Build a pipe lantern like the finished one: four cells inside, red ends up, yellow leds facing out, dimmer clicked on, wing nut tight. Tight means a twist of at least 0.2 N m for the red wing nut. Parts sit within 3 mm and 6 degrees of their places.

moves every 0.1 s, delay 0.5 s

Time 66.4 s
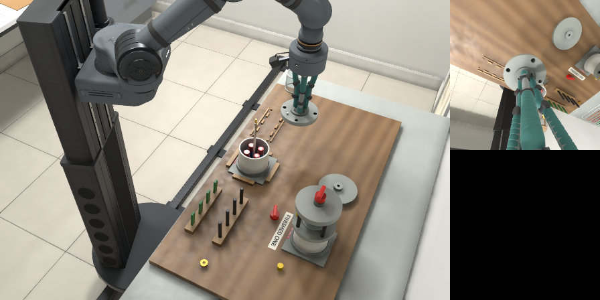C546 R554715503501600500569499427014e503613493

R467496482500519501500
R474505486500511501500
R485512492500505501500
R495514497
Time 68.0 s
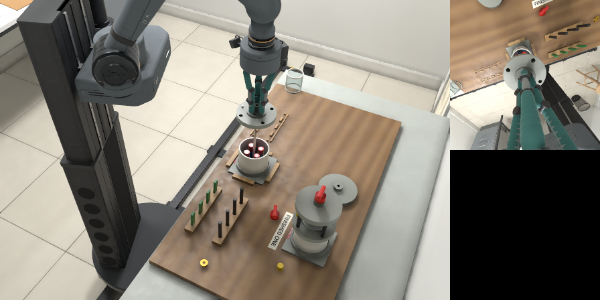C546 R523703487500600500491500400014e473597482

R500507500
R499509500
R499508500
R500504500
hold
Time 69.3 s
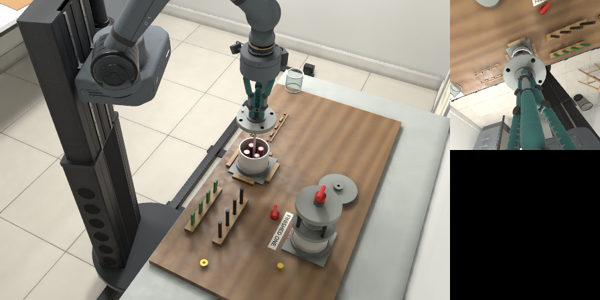C546 R523707486500600501489501401014e475598482

R500526500
R500524500
R500519500
R500514500
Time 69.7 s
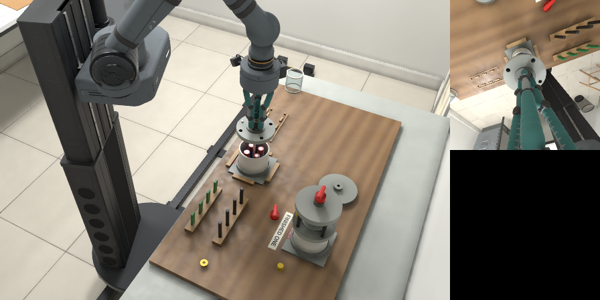C546 R523718487500600501489501401014e480602482

R500510500
R500507500
R500504500e496506501
hold
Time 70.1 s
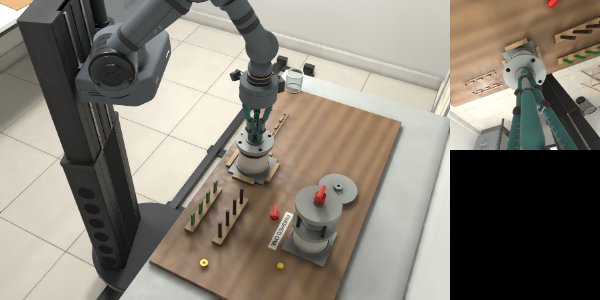C546 R523730487500600501489501401014e486609483

hold
hold
R500500500500500500511
hold
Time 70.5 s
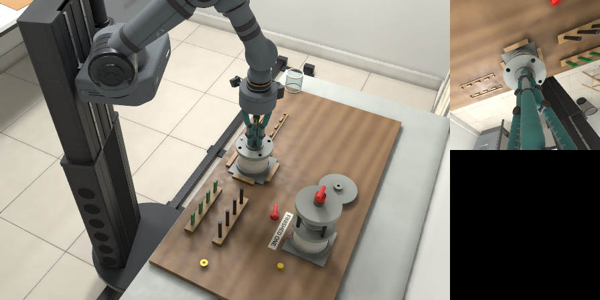C546 R523734487500600501489501401014e489612483

hold
hold
hold
hold
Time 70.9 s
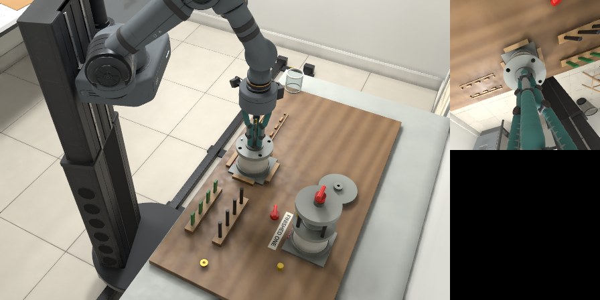C546 R523734486500600501489501401014e488613483

R500489500
R500477500
R500465499
R500458499
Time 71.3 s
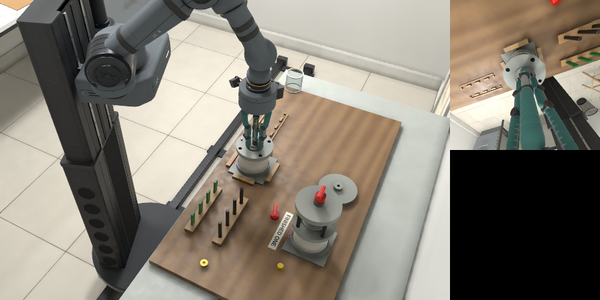C546 R523734487500600501489501401026e488613483

R500458500
R499464500
R495476496500499501500
R490487490500497501500
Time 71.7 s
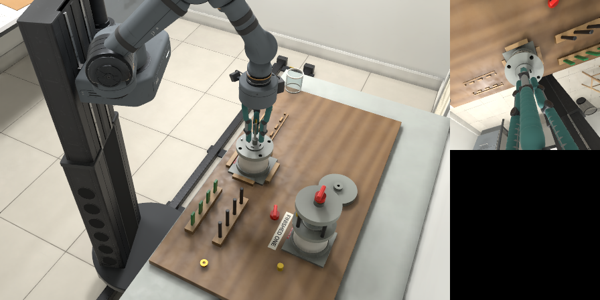C546 R523727487501600501489501401026e485610483

R483499483500490501500
R478508477500482501500
R473514472501475501500
R470519468501470502500
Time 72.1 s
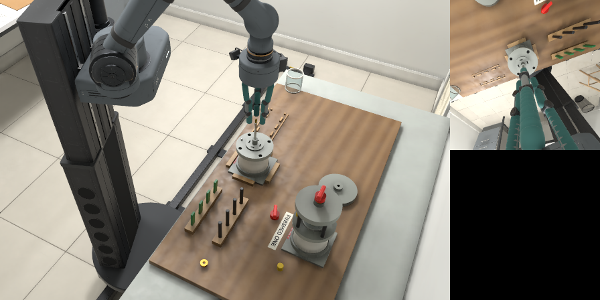C546 R522710486501600501489501401026e477600482

R468522467501467502500
R469524468501466501500
R469525469501466501500
R470526469501466501500e495513480
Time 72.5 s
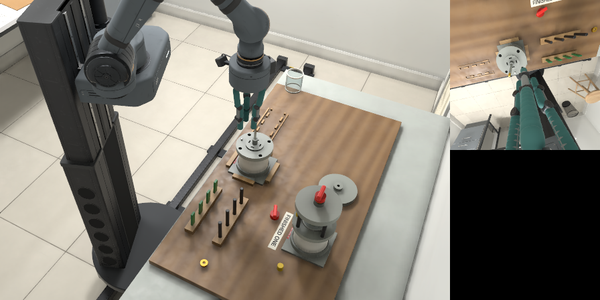C546 R514711478500600501509501400026e471598478

R473527472501469500500
R477528476501474500500
R484528483500484500500e511514483
R491526491500492500500
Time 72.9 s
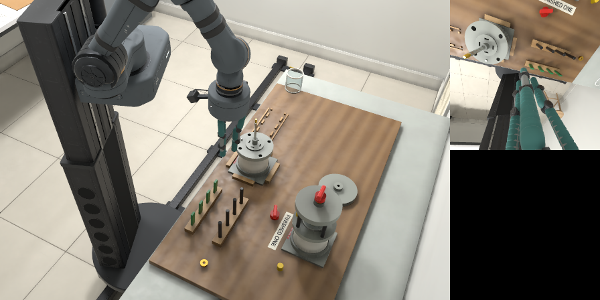C546 R500721464497600502556503417026e468600471

R497522496
R499517499
R500508500
R501502500
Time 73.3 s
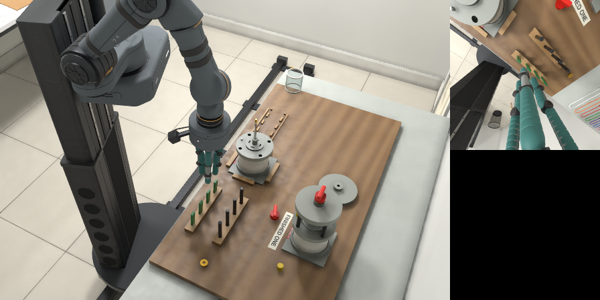C546 R489733452496600503585505448026e467606461

hold
hold
hold
R500505500501500501500
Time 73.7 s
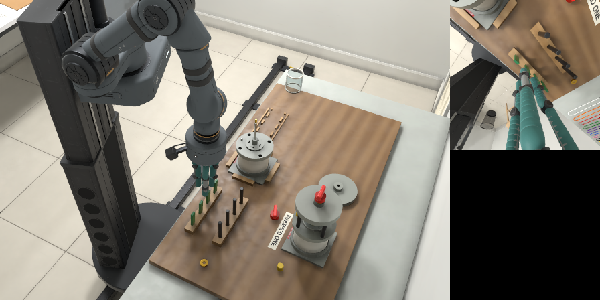C546 R487742451496600502587505452026e472613457

R500510499501500502500
R501512499
R501510500
R500506500
hold
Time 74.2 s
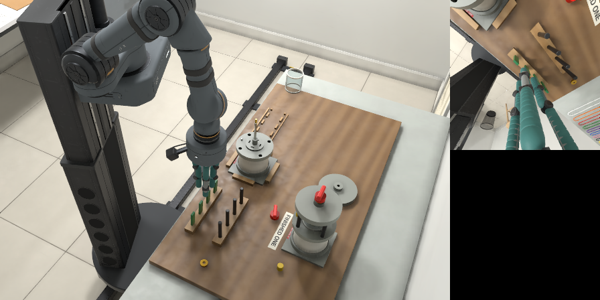C546 R487742451496600502587505452026e473613457

hold
R500499500500500500488
hold
hold
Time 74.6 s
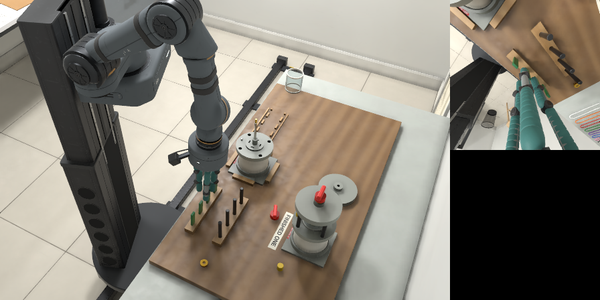C546 R487747450494600503587507452026e476617455

hold
hold
hold
hold
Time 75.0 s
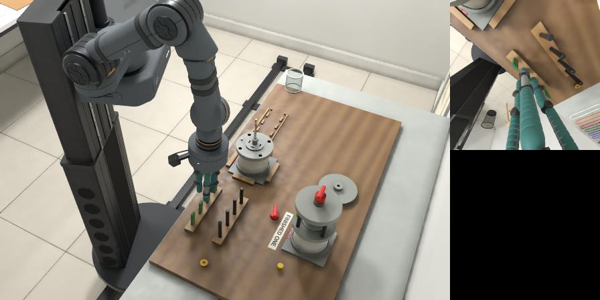C546 R487747450494600503587507452025e476617455

R500500500500500500507
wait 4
R500490500
R502478499500499500500
R507470500501494500500
R512467502501486499500
R520469505501476499500
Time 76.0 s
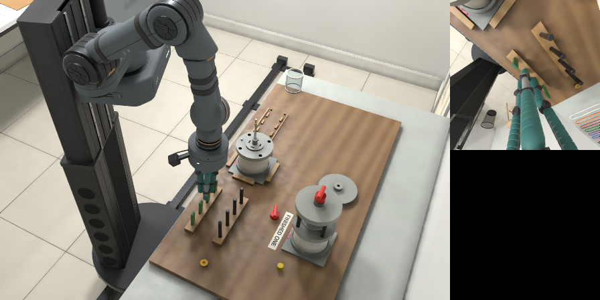C546 R487747450494600503587507452017e476617455

R526472509501468498500
R529476513500464498500
R529478517500462498500
R529481521501462498500
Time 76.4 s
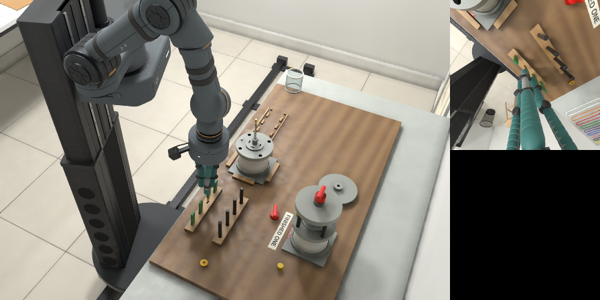C546 R489739450494600503589506455017e472611457

R528483523501463498500
R526486526500463498500
R523488530500464498500
R520490532500465499500
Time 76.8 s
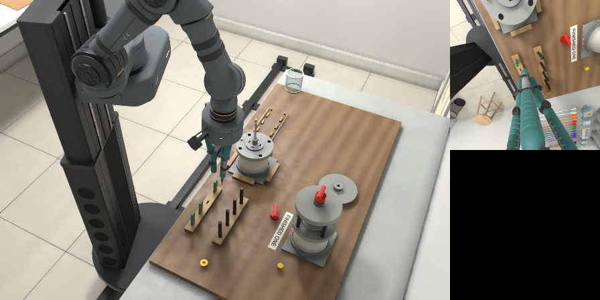C546 R499726454496600502600504498017e471603463

R516494532500468499500
R512501529500477499500e507503515
R507507524500487499500e505506512
R502512513501494499500
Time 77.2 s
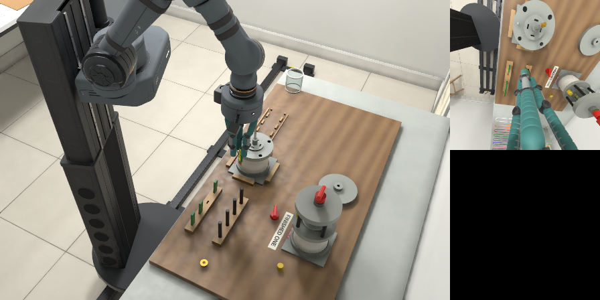C546 R511718464498600500585501553017e475600470

R501514504
R500510500
hold
hold
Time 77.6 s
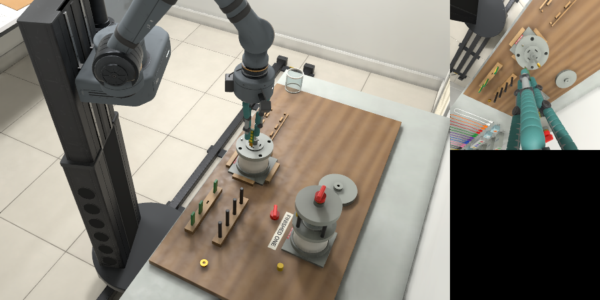C546 R519716478500600499552501586017e478600478

hold
hold
hold
hold
